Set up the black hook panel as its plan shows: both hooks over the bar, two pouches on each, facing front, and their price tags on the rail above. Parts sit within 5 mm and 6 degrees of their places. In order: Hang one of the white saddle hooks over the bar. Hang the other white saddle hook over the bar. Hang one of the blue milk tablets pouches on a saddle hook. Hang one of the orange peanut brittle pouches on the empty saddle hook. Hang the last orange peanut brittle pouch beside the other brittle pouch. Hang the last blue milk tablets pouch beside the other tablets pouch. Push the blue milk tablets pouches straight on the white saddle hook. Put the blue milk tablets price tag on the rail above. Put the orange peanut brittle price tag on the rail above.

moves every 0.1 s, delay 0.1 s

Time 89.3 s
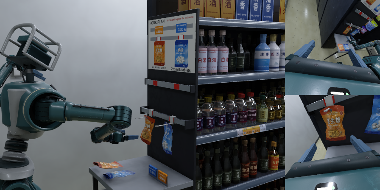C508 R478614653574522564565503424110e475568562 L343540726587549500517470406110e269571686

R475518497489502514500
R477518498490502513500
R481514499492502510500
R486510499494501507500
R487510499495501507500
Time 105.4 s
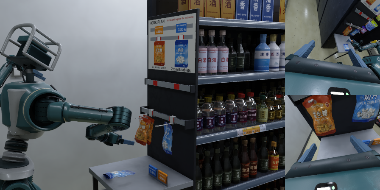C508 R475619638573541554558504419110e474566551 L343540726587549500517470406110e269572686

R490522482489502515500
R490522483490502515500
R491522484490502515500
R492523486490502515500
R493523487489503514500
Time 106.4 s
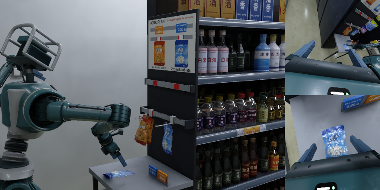C508 R468643624540588524549501413110e474563548 L343540726587549500517470406110e269572686

R501514500496500505500e501501506
R501508500e501498504
hold
R499500500
hold
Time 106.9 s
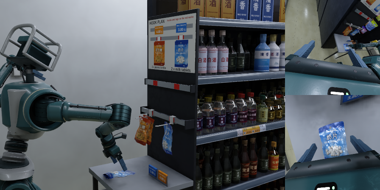C508 R468647623536591520549500413110e474563549 L343540726587549500517470406110e269572686

hold
hold
R502509502500501500500
R505518504
R506522504
R505521503
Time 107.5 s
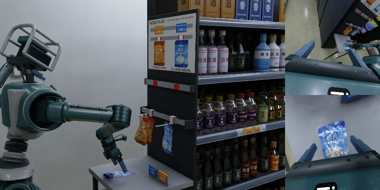C508 R470652625537591520548500413110e474567552 L343540726587549500517470406110e269572686

R504518502
R503515501
R502508501
R500503500
R500501500
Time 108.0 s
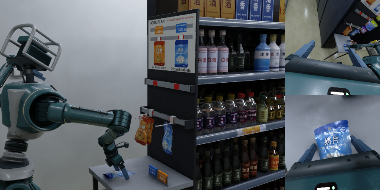C508 R471659626537591520549500413110e474571553 L343540726587549500517470406110e269572686

R500501500500501500460
R500501500500501500460
R500501500500500500460
R500501499500500500490
R500501500500500500490
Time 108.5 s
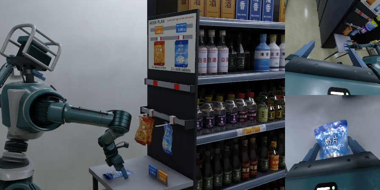C508 R471659626537591520548500412080e474571554 L343540726587549500517470406110e269572686

R501501500500500500490
R501501500500500500490
R501501500500500500490
R501501500500500500490
R501501500500500500490
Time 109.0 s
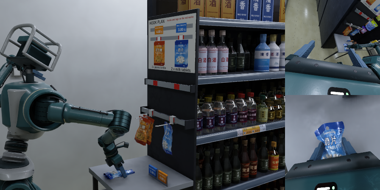C508 R471659626537591520548500412053e474571554 L343540726587549500517470406110e269572686

R500501499500500500493
hold
hold
hold
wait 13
R501492499500501499500
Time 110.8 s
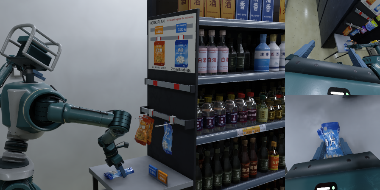C508 R471659626537591521549500413046e474571553 L343540726587549500517470406110e269572686

R502484499502501497500
R505477499504500492500
R507475497506500488500
R510473495508500486500
R512473492508500485500
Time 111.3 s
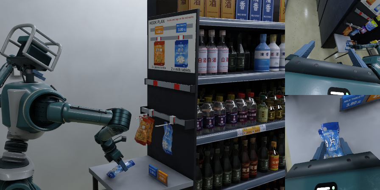C508 R474647624551581528548500412046e474568547 L343540726587549500517470406110e269572686

R512476492506501487500
R511481493505501490500
R510485494504500492500
R509487494504500492500
R512483492506500490500
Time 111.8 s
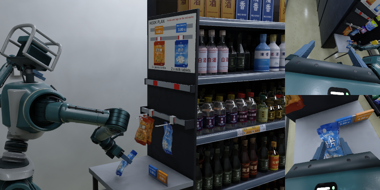C508 R480637620566566535547499412046e472567539 L343540726587549500517470406110e269572686

R516478489507500487500e494497480
R519474487508501485500e492499477
R521473487508501484500e489505472
R522475487508500484500
R523476487508500484500
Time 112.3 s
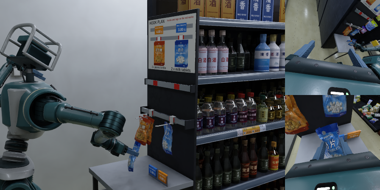C508 R491623613581540543547500412046e467567526 L343540726587549500517470406110e269571686

R523477488508501484500
R523477489508501484500
R523479492509500484500
R521481494509500484500
R518484497508501485500
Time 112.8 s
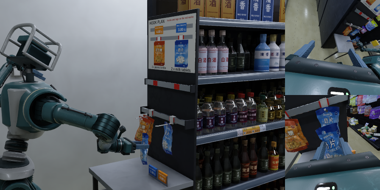C508 R503611608589507546546500411046e463568519 L343540726587549500517470406110e269571686

R516487500507501487500
R514491504505500491500
R511494505502500494500
R506496504
R502498502
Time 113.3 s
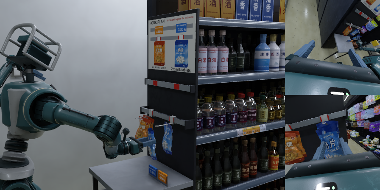C508 R510607610589490545545500411046e465570522 L343540726587549500517470406110e269571686

hold
hold
hold
hold
R505493502
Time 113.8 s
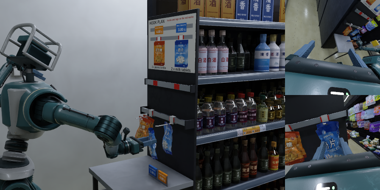C508 R510607610589490545545500411046e465570522 L343540726587549500517470406110e269571686

R511487504e502491501
R513488506
R513493507
R512497507501500500500
R511500506
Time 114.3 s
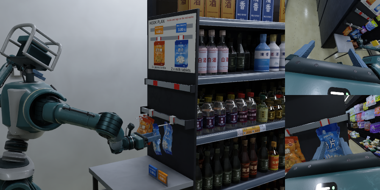C508 R517602613589489545545500411046e466567524 L343540726587549500517470406110e269571686

R510502506500498500500
R510501507501495499500
R509500506502493498500
R507500505502492497500
R505500505502491497500
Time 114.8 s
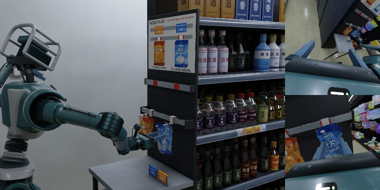C508 R522602616584486553554501416046e467568525 L343540726587549500517470406110e269571686

R504500505502490497500
R505499504502490497500
R505499504502490497500
R504499504502490497500
R504500504502491497500e502499504
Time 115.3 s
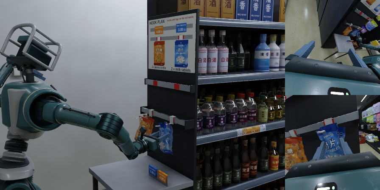C508 R524602619571479567569500428046e466568524 L343540726587549500517470406110e269571686

R503499504502492498500e503499506
R502498504502493498500
hold
R501500500
hold
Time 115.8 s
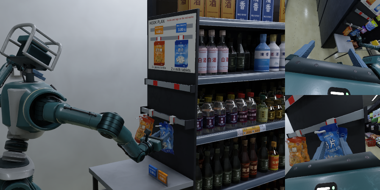C508 R525602620564476573576500434046e467568526 L343540726587549500517470406110e269571686

R500500500
hold
hold
hold
R499500499500500500540
R498500499500500500540
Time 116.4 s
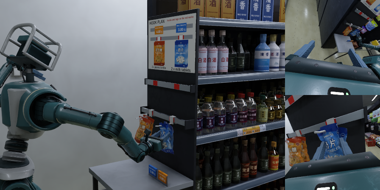C508 R525602620564476573575500434046e467568526 L343540726587549500517470406110e269571686

R497500500500500500540
R497500502500500500540
R496500504500500500540
R495500504500500500534
R496500504
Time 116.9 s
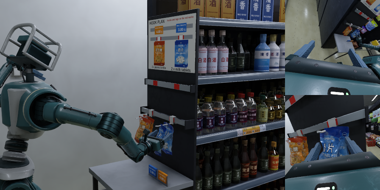C508 R523602621564476573575500434094e467568526 L343540726587549500517470406110e269571686

R497500503
R498500502
hold
hold
hold
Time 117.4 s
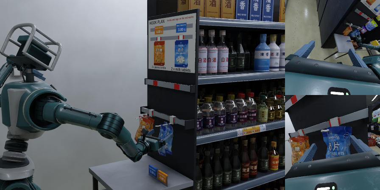C508 R522602622564476573575500434110e467568526 L343540726587549500517470406110e269571686

R493499492
R486497484
R481496478
R479495477500499500484
R482493483498498502500e483496474
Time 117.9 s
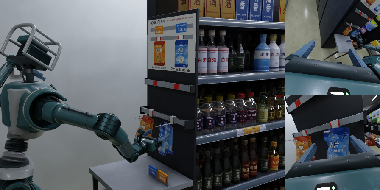C508 R516601615564476573575500434109e462567516 L343540726587549500517470406110e269571686

R486491492496498503472e485494478
R490491498495497504500e488494484
R494492501495497504471
R497492503495497504500
R499492505496497503473
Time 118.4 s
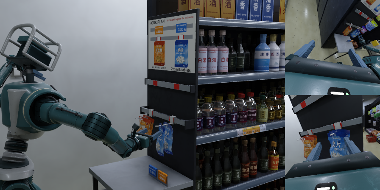C508 R510596612561486578578500438065e455564508 L343540726587549500517470406110e269572686

R506495508497498502500
R512498510499499501479
R515500511
R515500510500500500494
R515500509
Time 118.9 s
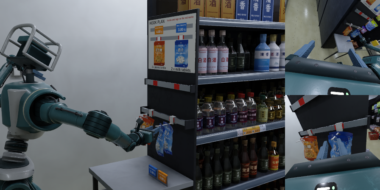C508 R515594617560490580580500440028e459563512 L343540726587549500517470406110e269572686

R515500509
R513500509
R511500507
R506500504
hold
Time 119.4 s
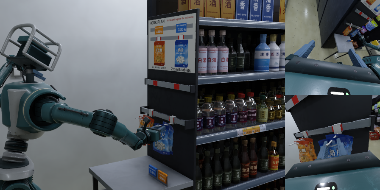C508 R522594621560490580580500440028e462563516 L343540726587549500517470406110e269572686

R501500500
hold
hold
hold
hold
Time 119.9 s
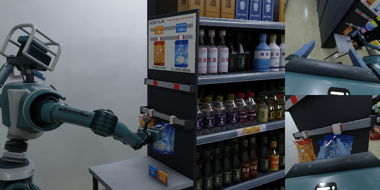C508 R522594621560490580580500440028e462563517 L343540726587549500517470406110e269572686

hold
hold
hold
hold
hold
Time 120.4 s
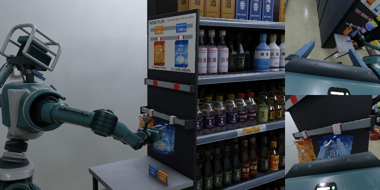C508 R522594621560490580580500440028e462563517 L343540726587549500517470406110e269572686

hold
hold
hold
hold
hold
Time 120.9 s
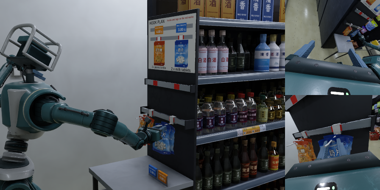C508 R522594621560490580580500440028e462563517 L343540726587549500517470406110e269572686

hold
hold
hold
hold
hold
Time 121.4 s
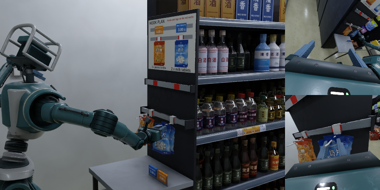C508 R522594621560490580580500440028e462563517 L343540726587549500517470406110e269572686

hold
hold
hold
hold
hold
hold
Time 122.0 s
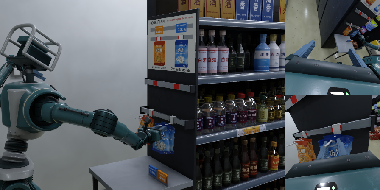C508 R522594621560490580580500440028e462563517 L343540726587549500517470406110e269572686

hold
R492501494
R483502487e490497485
R476502481e485497479
R475502480500500500540e483498478
R480504484498501502540
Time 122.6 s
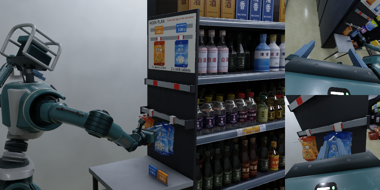C508 R513595614560491579580500440034e456563509 L343540726587549500517470406110e269572686

R487505490496502505540
R491511495493504508537
R493517498491506510500
R492523500490506512500
R492528501489506513500
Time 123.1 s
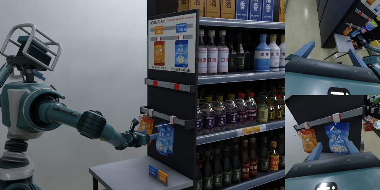C508 R507603611566511574574503433079e453562505 L343540726587549500517470406110e269572686

R493531502488507513500
R493534503488507513500
R494535503488507512500e514502517
R495536503489507513500e514505518
R496536504489507513500
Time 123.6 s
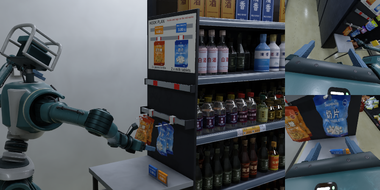C508 R503621612569543559564504423080e460562513 L343540726587549500517470406110e269572686

R498535505489507513500
R500535505489507513500
R502531505490506512500
R504523504492505509500
R505516504494503506500
